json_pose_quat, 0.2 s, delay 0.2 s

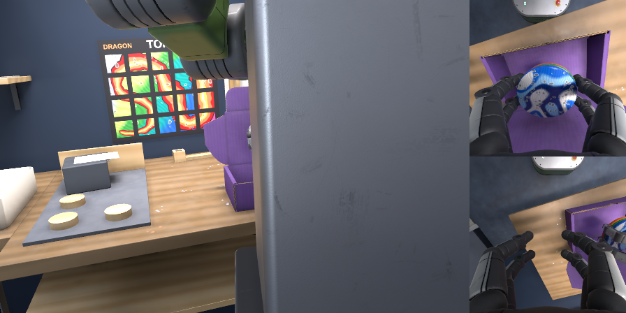R 485 -154 170, 7 7 -99, -1 100 7, 44, tips 18 -30 146, 18 30 146, -18 30 146, -18 -30 146. L 506 44 106, 0 0 -100, 4 100 0, 74, tips 19 47 147, 18 -43 146, -18 -45 146, -18 48 146. Base. Camera -301 132 320, 97 1 -26, 0 -100 -6
{"right": {"position": [0.485, -0.154, 0.170], "rotation": [0.037, -0.002, 0.999, 0.037], "gripper": 0.044, "thumb": [0.018, -0.030, 0.146], "index": [0.018, 0.030, 0.146], "middle": [-0.018, 0.030, 0.146], "ring": [-0.018, -0.030, 0.146]}, "left": {"position": [0.506, 0.044, 0.106], "rotation": [0.001, 0.018, 1.000, 0.001], "gripper": 0.074, "thumb": [0.019, 0.047, 0.147], "index": [0.018, -0.043, 0.146], "middle": [-0.018, -0.045, 0.146], "ring": [-0.018, 0.048, 0.146]}, "base": [0.000, 0.000, 0.000]}

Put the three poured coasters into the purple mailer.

{"right": {"position": [0.486, -0.154, 0.169], "thumb": [0.018, -0.031, 0.147], "index": [0.018, 0.030, 0.147], "middle": [-0.018, 0.031, 0.146], "ring": [-0.018, -0.030, 0.147]}, "left": {"position": [0.506, 0.044, 0.048], "gripper": 0.059, "thumb": [0.019, 0.034, 0.146], "index": [0.018, -0.020, 0.143], "middle": [-0.018, -0.020, 0.143], "ring": [-0.018, 0.018, 0.143]}}
